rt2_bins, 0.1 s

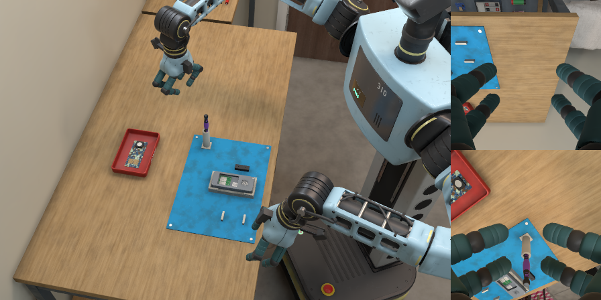R 523 -288 161, 0 -1 -100, -89 -46 0, 27, tips 18 -22 109, 19 22 109, -19 22 109, -19 -22 109. L 478 231 178, 31 -17 -94, 49 87 0, 58, tips 19 37 131, 19 -36 131, -19 -37 131, -19 36 131. Base. Camera 707 680 1135, -19 -59 -79, -95 31 0

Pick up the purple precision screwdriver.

0 123 137 115 122 125 128 211 128 130 126 128 123 125 128 124 125 128 133 125 128 128 128 128 128 128 123 128 128 128 128 128 128 128 128 128 128 128 128 128 128 128
